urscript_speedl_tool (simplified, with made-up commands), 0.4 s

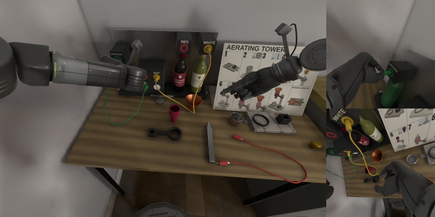R 214 298 356, -89 42 -18, 21 72 66, 17, tips 15 24 125, 15 70 125, 6 43 74, -10 41 66, -22 39 60. L -207 301 545, -11 48 87, 94 33 -5, 0, tips 12 -39 124, 16 -54 126, 6 -44 68, -9 -41 61, -21 -40 55. Base. Head -7 44. Camera 1350, 0 73 68, 100 -1 0

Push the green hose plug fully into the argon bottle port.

right: speedl(in_tool([0.000, 0.000, 0.000, 0.00, 0.00, -0.01]), a=5)
right: rq_move(210)
right: set_thumb([0.000, 0.000, 0.000])
right: set_index([0.000, 0.000, 0.000])
right: set_middle([0.000, 0.000, 0.000])
right: set_ring([0.000, 0.000, 0.000])
right: set_little([0.000, 0.000, 0.000])
left: speedl(in_tool([0.003, 0.000, 0.003, 0.00, 0.00, 0.00]), a=5)
left: rq_move(255)
left: set_thumb([0.001, 0.000, 0.001])
left: set_index([0.000, -0.001, 0.000])
left: set_middle([0.000, 0.000, -0.003])
left: set_ring([-0.002, -0.002, -0.004])
left: set_little([-0.001, 0.000, -0.002])
set_base([0.000, 0.000, 0.000])
set_head([0.00, 0.00])
